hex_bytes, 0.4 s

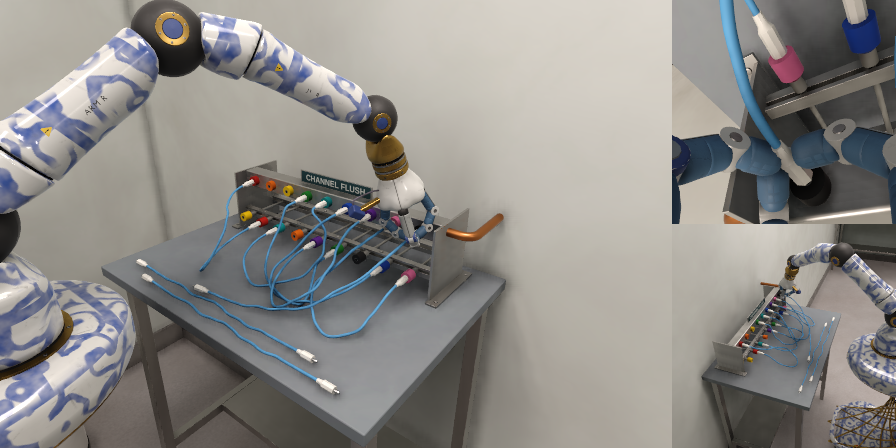R 150 383 784, 35 93 12, 9 -16 98, 6, tips 0 -10 131, 14 6 132, -8 -2 130. Base. Camera 511, 0 41 91, 100 0 0

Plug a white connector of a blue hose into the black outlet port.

7C786681E800800800F2680080E7F37F37FB804800800800800800800
